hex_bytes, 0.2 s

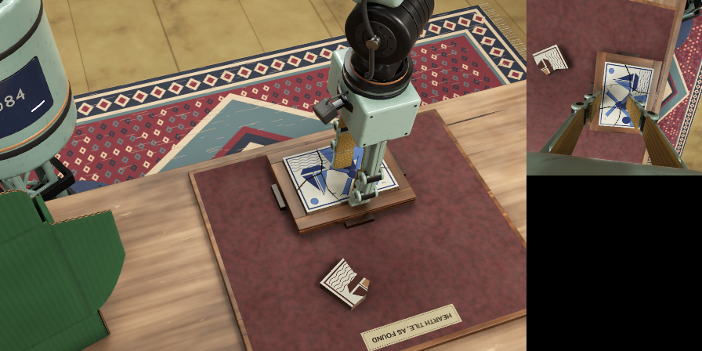R 144 835 644, -2 100 7, -31 -7 95, 63. Camera 900, 0 79 61, 100 0 0

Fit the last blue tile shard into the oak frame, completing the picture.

8008048037F68027FDAD5
